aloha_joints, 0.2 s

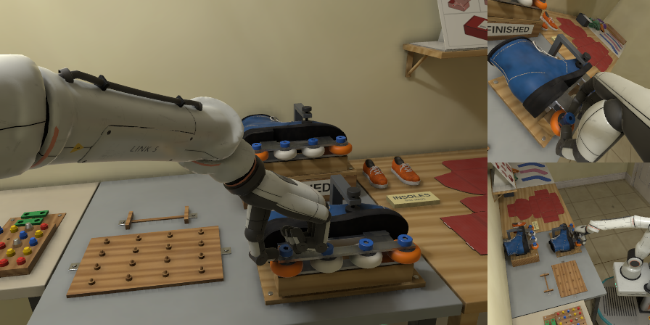R joints 14 -16 127 -48 52 47, 483 -178 89, 1 0 -100, 57 -82 0, 14, tips 24 42 154, 25 92 157, 9 62 106, -14 57 94, -31 56 85. Torso joints 318. Base. Camera -110 -239 516, 90 20 -38, 19 -98 -5
[0.243, -0.281, 2.216, -0.835, 0.905, 0.822, 0.10, 0.024, 0.042, 0.154, 0.025, 0.092, 0.157, 0.009, 0.062, 0.106, -0.014, 0.057, 0.094, -0.031, 0.056, 0.085, 0.318, 0.000, 0.000, 0.000]

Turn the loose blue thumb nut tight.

[0.251, -0.317, 2.246, -0.828, 0.907, 0.808, 0.11, 0.024, 0.041, 0.155, 0.025, 0.091, 0.156, 0.009, 0.062, 0.106, -0.014, 0.057, 0.094, -0.030, 0.056, 0.085, 0.318, 0.000, 0.000, 0.000]
